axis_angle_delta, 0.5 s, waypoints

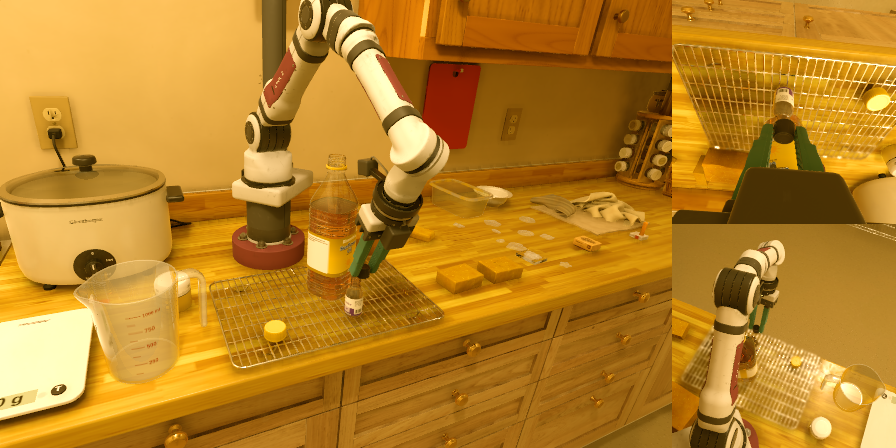R 287 -190 131, -30 30 -90, -71 -71 0, 23. Camera 435 -774 466, -30 87 -40, 93 35 6

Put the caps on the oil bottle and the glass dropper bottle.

position: -1.0 1.2 -0.4; gripper: 1.9
